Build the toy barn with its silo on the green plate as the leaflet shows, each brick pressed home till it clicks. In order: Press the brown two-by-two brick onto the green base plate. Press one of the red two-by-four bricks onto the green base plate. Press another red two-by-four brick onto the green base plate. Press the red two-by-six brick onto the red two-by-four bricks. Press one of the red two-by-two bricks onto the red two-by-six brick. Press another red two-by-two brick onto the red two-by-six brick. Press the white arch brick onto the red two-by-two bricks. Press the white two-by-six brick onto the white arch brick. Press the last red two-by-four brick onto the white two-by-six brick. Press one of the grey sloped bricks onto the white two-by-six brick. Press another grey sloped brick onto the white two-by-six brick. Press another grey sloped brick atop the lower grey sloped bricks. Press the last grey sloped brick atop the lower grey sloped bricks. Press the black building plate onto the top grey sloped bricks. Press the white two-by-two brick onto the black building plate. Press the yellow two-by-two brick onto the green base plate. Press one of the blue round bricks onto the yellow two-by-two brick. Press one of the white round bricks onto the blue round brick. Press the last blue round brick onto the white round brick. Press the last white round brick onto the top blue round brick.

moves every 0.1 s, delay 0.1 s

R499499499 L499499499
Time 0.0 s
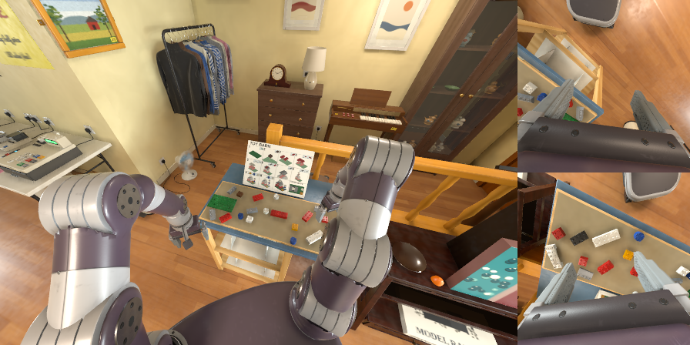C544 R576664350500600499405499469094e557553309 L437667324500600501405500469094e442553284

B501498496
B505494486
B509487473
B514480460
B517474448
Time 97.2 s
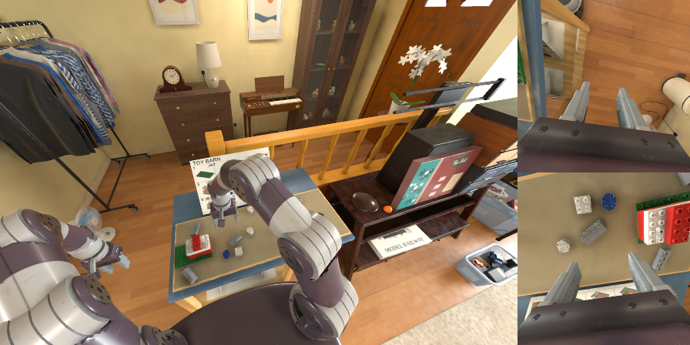C544 R469674349499600499405499468078e502566312 L366683304500600500406500466044e401571277

R557508531
R557510530500502499500
R557510531
R556510531501501499500
R557511531501501499500
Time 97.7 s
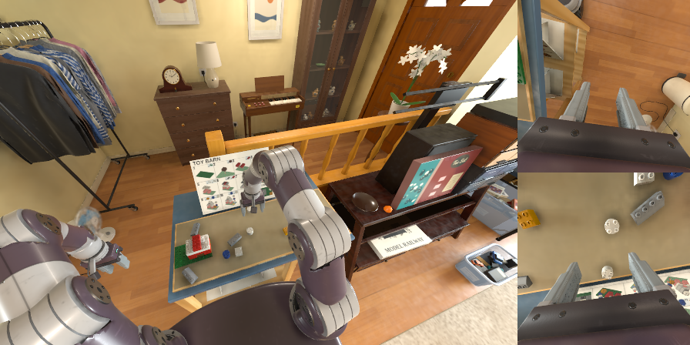C544 R500678367499600499404499471078e519569325 L366683304500600500406500466044e401571277

R557511530501502499500
R556511530501502499500
R556511530
R556511531501501499500
R556511531501502499500
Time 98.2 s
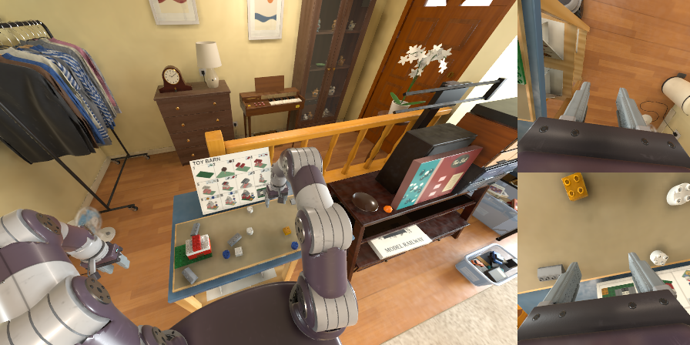C544 R527684383499600499404499473078e535578336 L366683304500600500406500466044e400571277

R556512530
R552513528
R540516521
R527517514501501499500
R514511507
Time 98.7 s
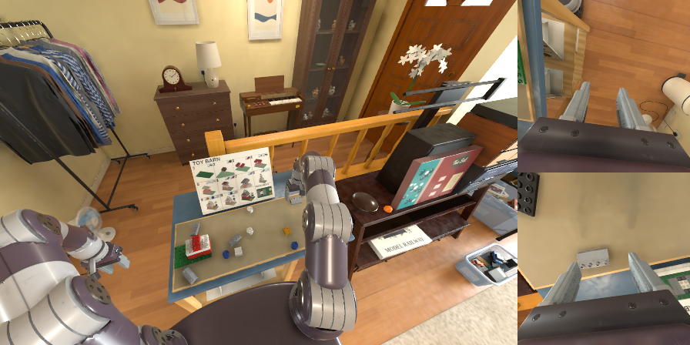C544 R550691396499600499403499475078e546590342 L366683303500600500406500466044e400571277

hold
R501499499501500499500
R500499499
R500500499
R500505499
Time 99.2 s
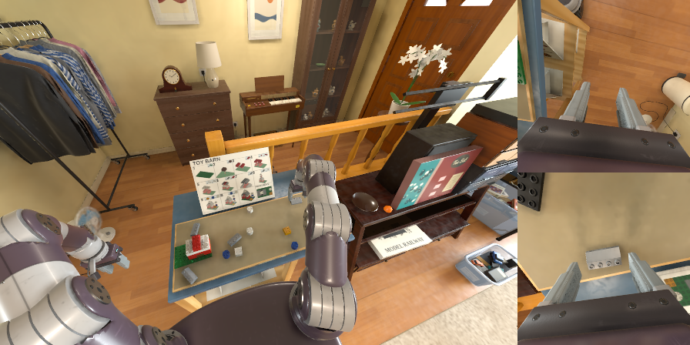C544 R554694398500600500403500476078e548593343 L366683303500600500406500466044e400571277

R500511499
R501515500
R501516500
R500513499
R500507499
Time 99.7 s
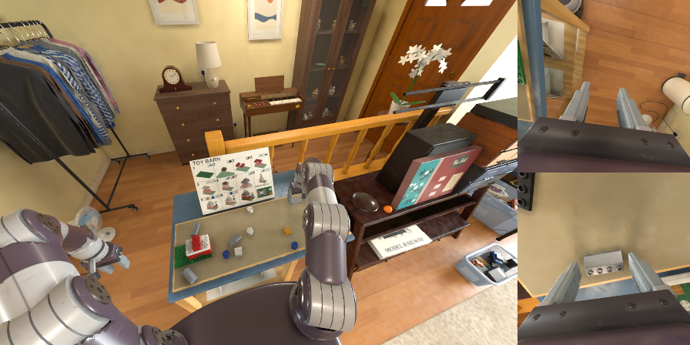C544 R554700398500600500403500476078e548598344 L366683303500600500406500466044e400571277

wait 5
R500499499
hold
hold
R500499498500500500460
R500499499500500500460
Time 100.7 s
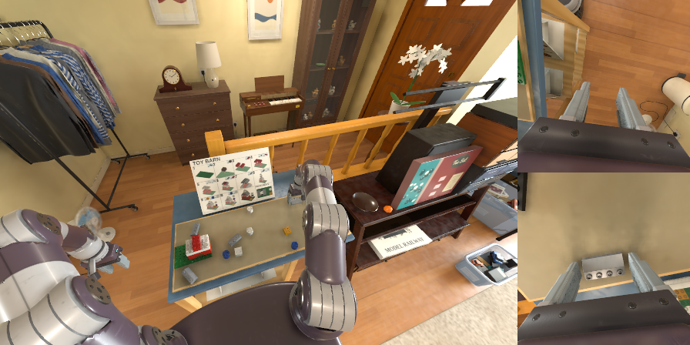C544 R553702398500600500403500476078e548599345 L366683303500600500406500466044e400571277

R500499499500500500460
R500499499500500500490
R500499499500500500490
R500499499500500500490
R500492499
R500480499
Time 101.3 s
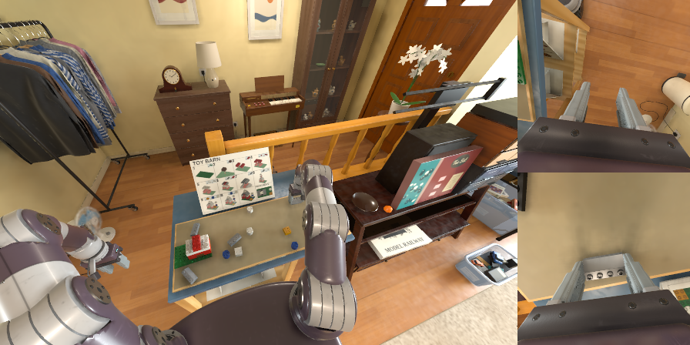C544 R553701398500600500403500476062e548598344 L366683303500600500406500466044e400571277

R500472498
R500469498
R501476499500500500500
hold
R500497499
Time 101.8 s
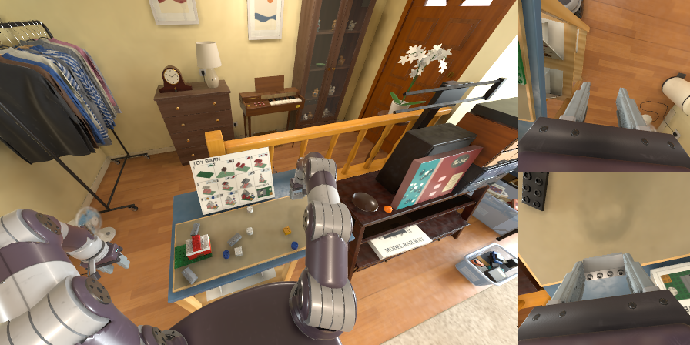C544 R553689398500600500403500476062e547590342 L366683304500600500406500466044e400571277

R500499499
hold
B500504500
B500517500
B500533501
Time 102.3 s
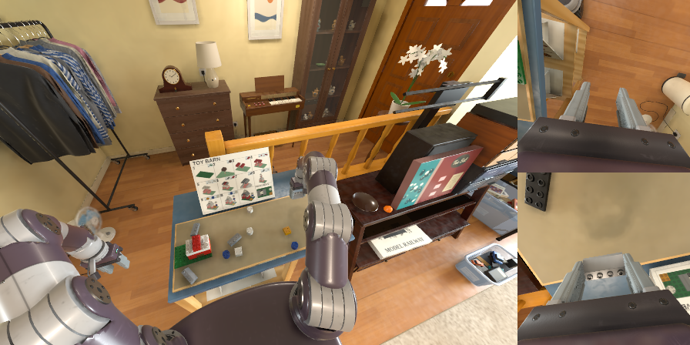C544 R553689398500600500403500476062e547590342 L366683303500600500406500466044e400571277

B500546501
B500551501
B501549501
B501539501
B500523501
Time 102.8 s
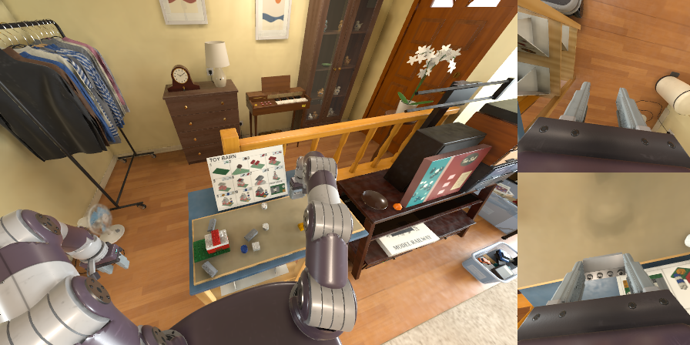C544 R554688398501600500403501476062e549590343 L367684304500600500406500466044e402571278

hold
hold
hold
hold
hold
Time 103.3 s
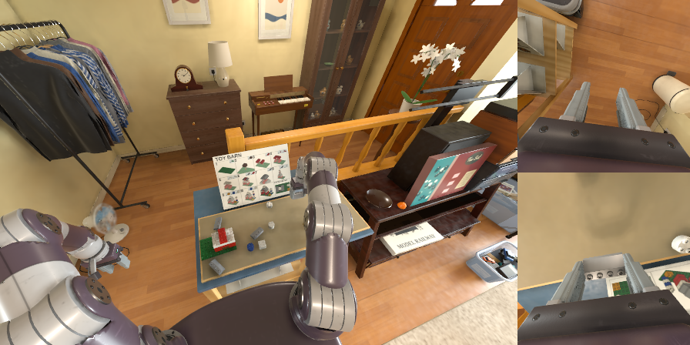C544 R553689398500600500403500476062e546590342 L365683303500600500406499466044e399571277

hold
hold
hold
R494489495500502500500
R484480489500504500500
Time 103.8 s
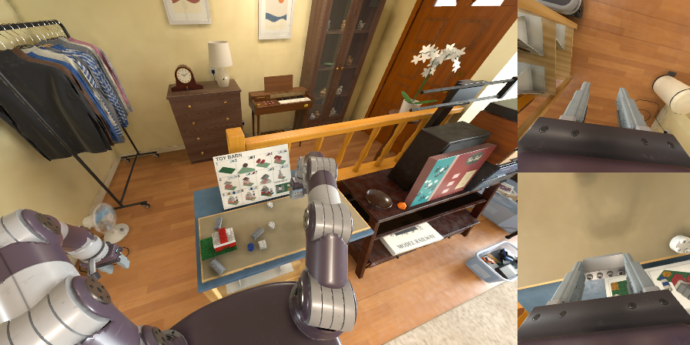C544 R553689398500600500403500476062e546588341 L366683303500600500406500466044e400571277

R468479480500509500500
R455484471500515501500
R447489467499519501500
R445492465499522501500
R445494465499524501500
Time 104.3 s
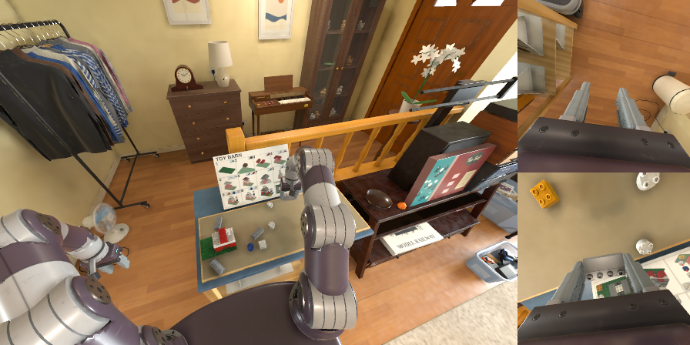C544 R536681387501600501400501496062e538576335 L366683304500600500406500466044e400571277

R445494465499526501500
R445494465499527501500
R444494465500528502500
R445494465499528502500
R445494465499528502500
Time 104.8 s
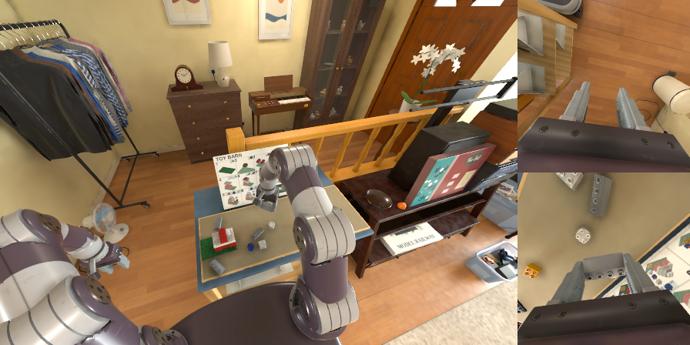C544 R505678368501600501411500546062e519567323 L366683304500600500406500466044e401571277

R444494464499528501500
R445494465499527501500
R445493465499526501500
R445494465500525502500
R445494465500522502500
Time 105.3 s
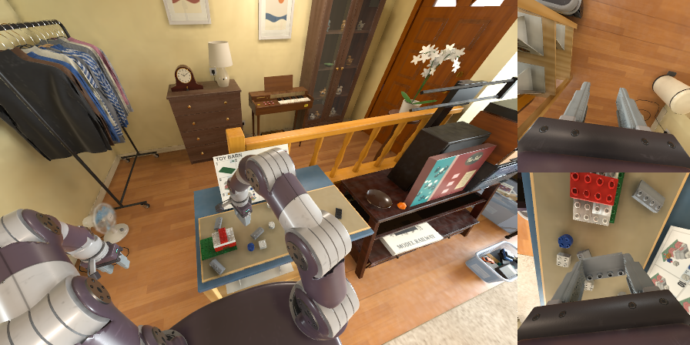C544 R477675350501600500443500582062e504564312 L366683304500600500406500466044e401571277

R447496466499519501500
R455502471499515501500
R466509478500510501500
R482509488
R494506495
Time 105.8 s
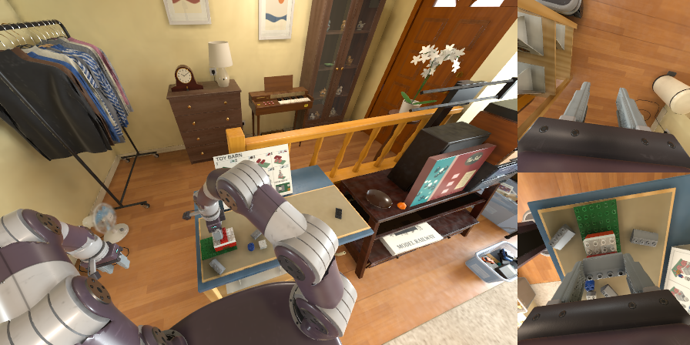C544 R456675336501600500466500594062e494567306 L366683304500600500406500466044e401571278

R500503499
hold
hold
hold
hold
hold
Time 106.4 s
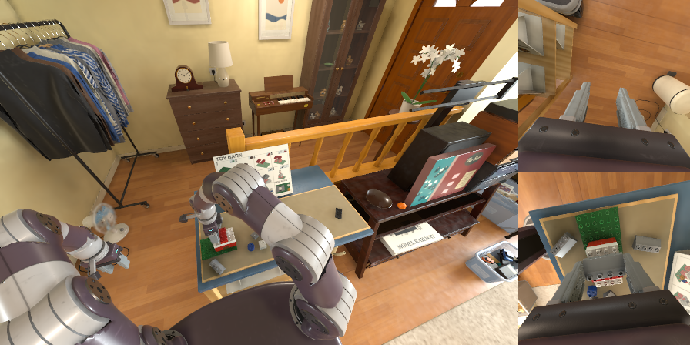C544 R454677335500600500467500594062e492568306 L366683304500600500406500466044e401571278

hold
hold
R502499500
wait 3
R500503498
R499507496
R499510497
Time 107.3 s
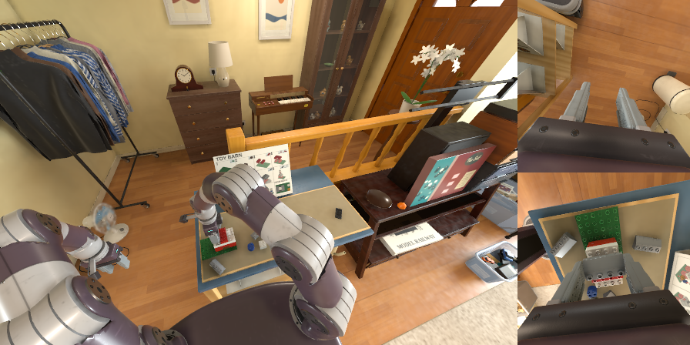C544 R454678335500600500467500594062e492569306 L366683304500600500406500466044e401571278

R500511499
R502510500
R503509500500500501500
R502507499
R501506499
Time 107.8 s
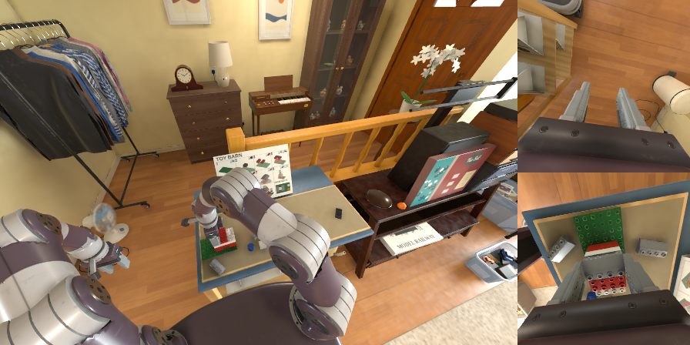C544 R454684334500600500467500594062e490573307 L366683304500600500406500466044e401571278

R501506499500500500500
R501509500
R501513500
R501515500499500500500
hold
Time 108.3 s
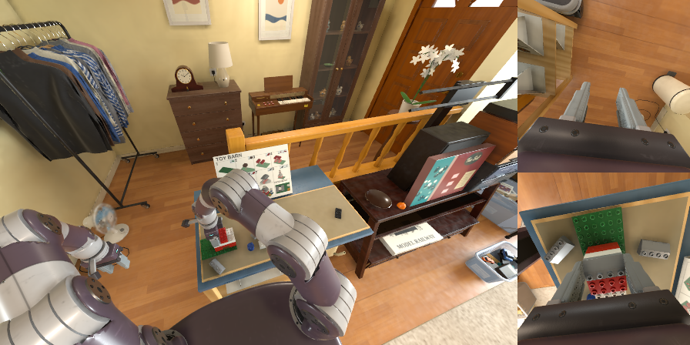C544 R454686335501600500467500594062e489574309 L366683304500600500406500466044e400572279

R501512500
R502507500
R502501500
R502500499
hold
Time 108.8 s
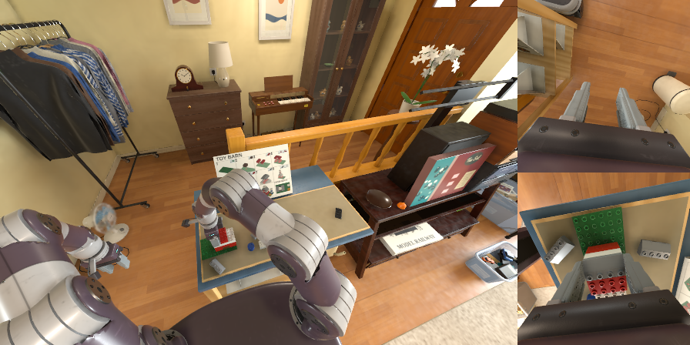C544 R454685335500600500467500594062e490574308 L366683304500600500406500466044e401571278

R501500499
hold
R501500499500500500514 L503499500500500500534
R501499499 L513498503500499500500
R501498499 L526496508
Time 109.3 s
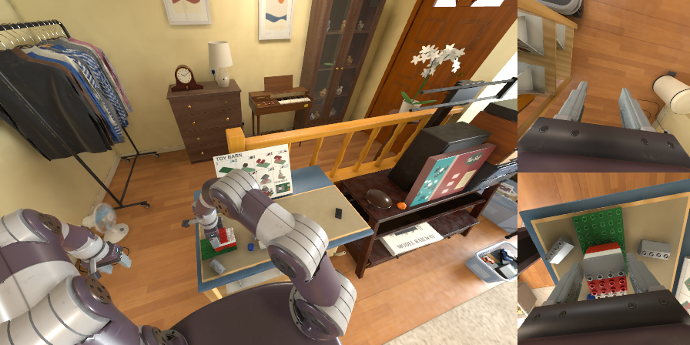C544 R454686335501600500467500594076e490574308 L367683304500600500406500466068e401571278

R502494500 L541494513500498500500
R502489500 L552493516500496500500
R502478499 L558493518500495500500
R504466498 L559493519500495500500
R516458498500499500500 L559493519500495499500
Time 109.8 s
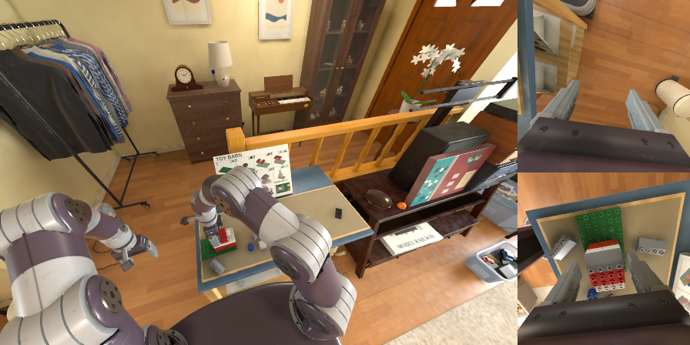C544 R454677334500600500467500594076e493568305 L393680314499600500409499459078e417564284

R531458498500498500500 L559493519500495499500
R548474497500498500500 L560493519500494499500
R559494497500498500500 L561494519500494499500
R564506497499497499500 L560494519501494499500
R565509497500497499500 L559494519501494499500
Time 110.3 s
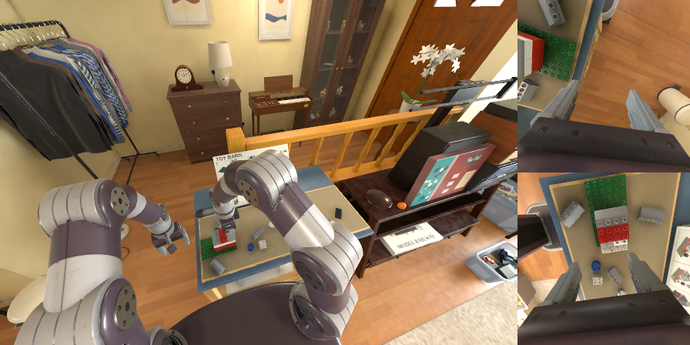C544 R474667334499600500464500593076e506556302 L420678324499600500413499451078e431561288

R565510496500497499500 L559494519500494499500
R565510496500497499500 L559494520500494499500
R565510496500497498500 L560495520500494499500
R565510496500497498500 L560496520500494499500
R565510496500497498500 L560498520501494499500
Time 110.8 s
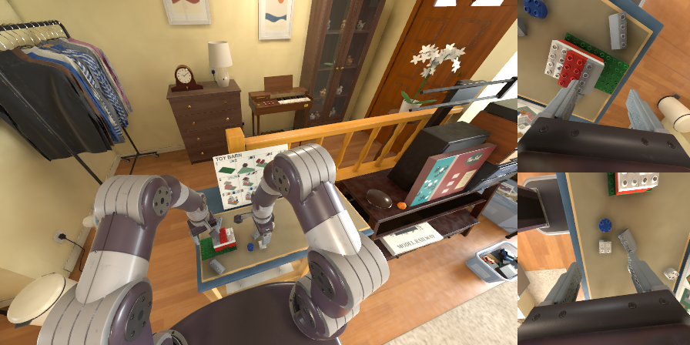C544 R510672333499600500459500591076e524553303 L453675335499600499419498441078e452562294

R565509496 L560498520501494499500
R565509496501498499500 L559499520500494499500
R565510495500497499500 L559500520500494499500
R564511495500497498500 L559503520501495499500
R560512496 L556508519501495498500
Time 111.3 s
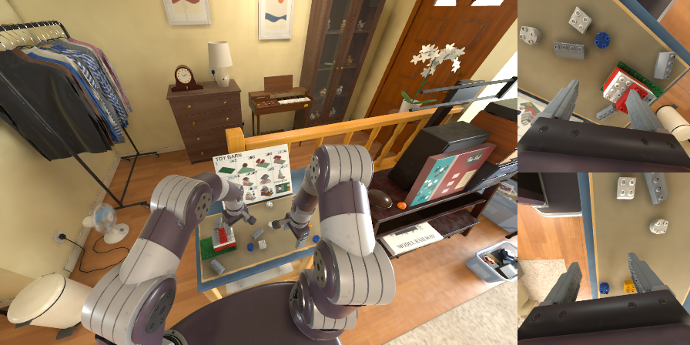C544 R543677332498600500455499589076e542555307 L483675346498600499426498433078e468570299

R547514496 L546523516501495498500
R531515497500499498500 L533537511501496499500
R515510498 L517539505
L506531501501499499500
L500517500
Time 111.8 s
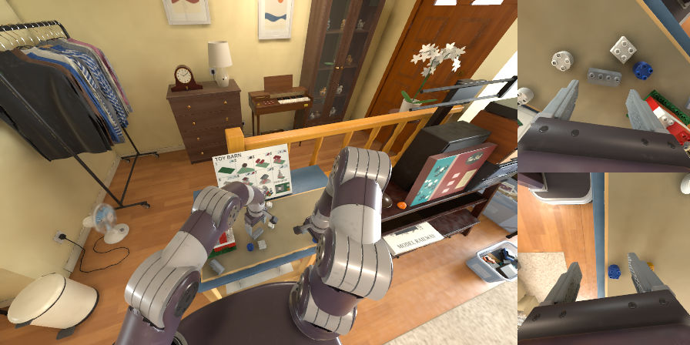C544 R557683331499600500453500588076e551559310 L498690352499600499430499429078e478586305

L499506499
hold
hold
hold
hold
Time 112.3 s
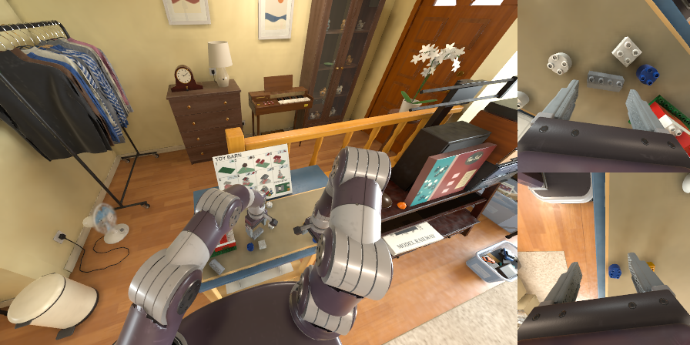C544 R557683331500600500453500588076e551559310 L498692352500600500430500429078e478587305

R498499499 L498499499
R497499499 L497499499
hold
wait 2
L500504499
L501510498500499500500
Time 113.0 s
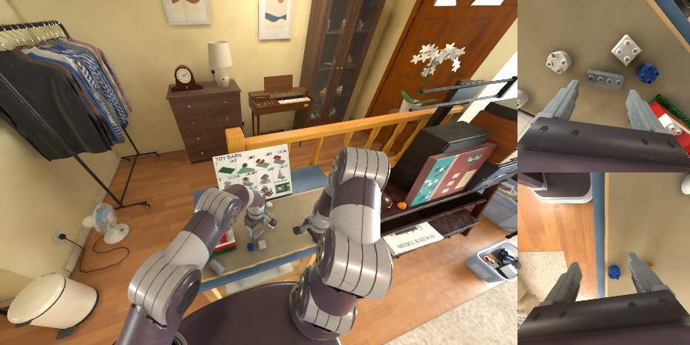C544 R557683331500600500453500588076e551559310 L498692352500600500430500429078e478587305

L501515498
L500516499
L499512499
L499507499
hold
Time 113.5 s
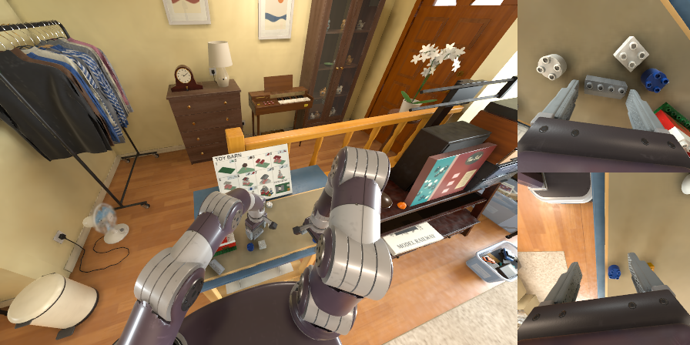C544 R557683331500600500453500588076e550559310 L498699352500600500431500428078e478592307

hold
hold
L500499498500500500460
L500499499500500500460
L499499499500500500460
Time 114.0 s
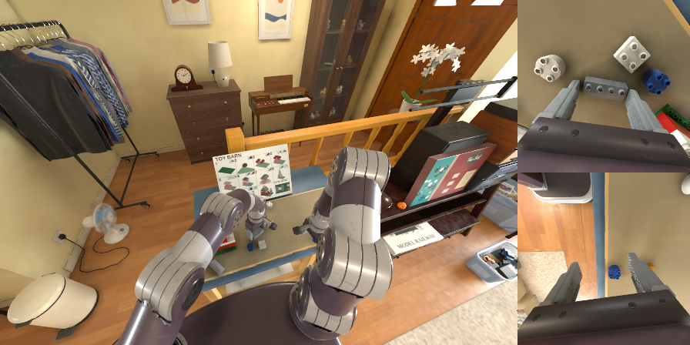C544 R557683331500600500453500588076e551559310 L498700352500600500431500428062e479593307

L499499499500500500490
L499499499500500500490
L500499499500500500490
L498494498500502500500
L496485498500505500500
L493477497500512499500
L490476495500522500500
